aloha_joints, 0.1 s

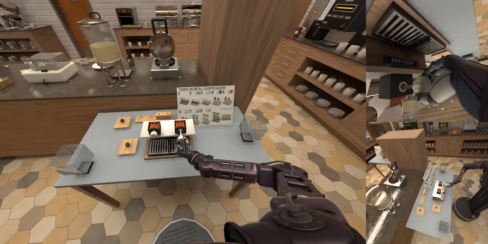R joints 27 49 -71 113 -38 -35 -48, 499 -107 183, 98 4 21, 13 66 -74, 30, tips 13 16 105, 21 58 105, 5 58 105, -9 35 47, -18 35 43. Torso joints 730. Base. Head -14 46. Camera 129 -23 712, 68 -17 -72, -25 -97 0
[0.476, 0.863, -1.240, 1.971, -0.669, -0.606, -0.842, 0.37, 0.013, 0.016, 0.105, 0.021, 0.058, 0.105, 0.005, 0.058, 0.105, -0.009, 0.035, 0.047, -0.018, 0.035, 0.043, 0.730, 0.000, 0.000, 0.000, -0.251, 0.799]

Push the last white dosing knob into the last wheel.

[0.485, 0.860, -1.239, 1.957, -0.662, -0.595, -0.841, 0.19, 0.014, 0.031, 0.101, 0.019, 0.050, 0.103, 0.005, 0.051, 0.103, -0.009, 0.035, 0.047, -0.018, 0.035, 0.043, 0.730, 0.000, 0.000, 0.000, -0.248, 0.798]
